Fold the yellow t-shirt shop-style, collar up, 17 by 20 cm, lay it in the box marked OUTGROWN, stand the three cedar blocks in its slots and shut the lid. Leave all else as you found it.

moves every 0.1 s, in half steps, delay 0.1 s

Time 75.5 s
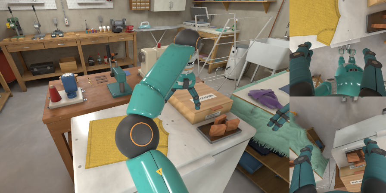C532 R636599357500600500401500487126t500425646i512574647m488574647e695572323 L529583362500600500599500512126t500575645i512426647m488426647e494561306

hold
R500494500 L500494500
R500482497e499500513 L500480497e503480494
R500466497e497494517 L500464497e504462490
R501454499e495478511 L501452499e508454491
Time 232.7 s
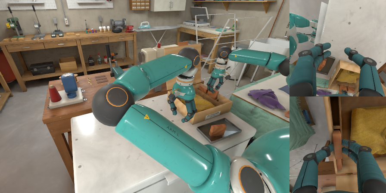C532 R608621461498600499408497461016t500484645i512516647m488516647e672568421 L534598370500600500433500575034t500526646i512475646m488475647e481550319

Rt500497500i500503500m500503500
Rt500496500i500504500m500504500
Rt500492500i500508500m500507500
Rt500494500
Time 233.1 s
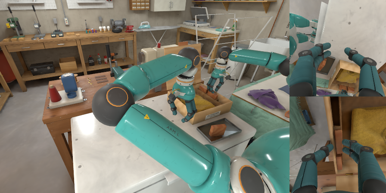C532 R608621461498600499408498461024t500479645i512520647m488520647e672568421 L534598370500600500433500575034t500526646i512475646m488475647e481550319

Ri500504499
hold
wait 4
R500498500
R500496500
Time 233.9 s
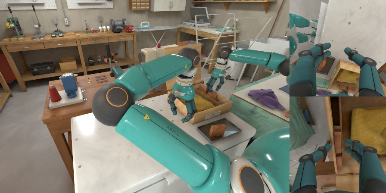C532 R608621461498600499408497461034t500474645i512525646m488525647e672568421 L534598370500600500433500575034t500526646i512475646m488475647e481550319

R499494499
hold
R500498500
hold
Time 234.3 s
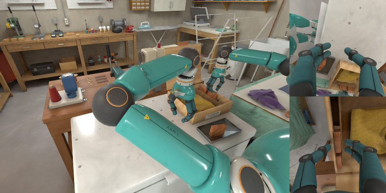C532 R608620461498600499408498461034t500474645i512525646m488525647e672567421 L534598370500600500433500575034t500526646i512475646m488475647e481550319

hold
R500498497500498500500
R498492493500496500500
R497484489500494500500
R497480483501492499500
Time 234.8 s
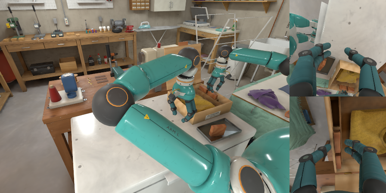C532 R608619460498600499409498459034t500474645i512525646m488525647e672567421 L534598370500600500433500575034t500526646i512475646m488475647e481550319

R495478476501488496500
R492478470501484496500
R489482465500480497500
R491488458500478500500
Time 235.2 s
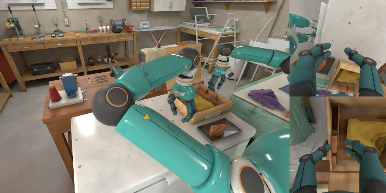C532 R607614454500600500413500450034t500474645i512525646m488525647e672565420 L534598370500600500433500575034t500526646i512475646m488475647e481550319

R489492454500476500500
R486492451500474500500
R483494448500472500500
R485494447497470500500
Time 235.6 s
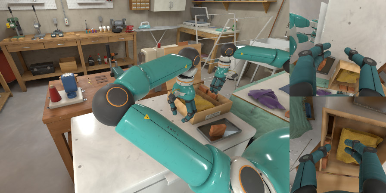C532 R604612444500600501424501435034t500474645i512525646m488525647e674563419 L534598370500600500433500575034t500526646i512475646m488475647e481550319

R485496447497470500500
R483496448500472500500
R483498448500472500500e494488497
R482498447500472500500
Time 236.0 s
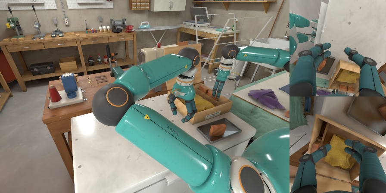C532 R601611432500600501440501420034t500474645i512525646m488525647e674562419 L534598370500600500433500575034t500526646i512475646m488475647e481550319

R483498445499472501500
R483500445497472500500
R482500444499472499500
R482502444500472500500
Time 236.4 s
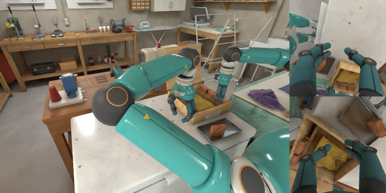C532 R597611420500600500459500409034t500474645i512525646m488525647e672561418 L534598370500600500433500575034t500526646i512475646m488475647e481549319

R483502442500472500500
R482504441500470500500
R482506441499470501500
R482506441497472500500
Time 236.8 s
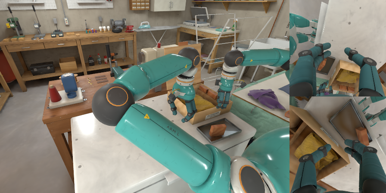C532 R593612408500600501479501402034t500474645i512525646m488525647e668560419 L534598370500600500433500575034t500526646i512475646m488475647e481549319

R483508442499472499500
R483510445500472500500e470490499
R485510449500474500500
R489512454500478500500
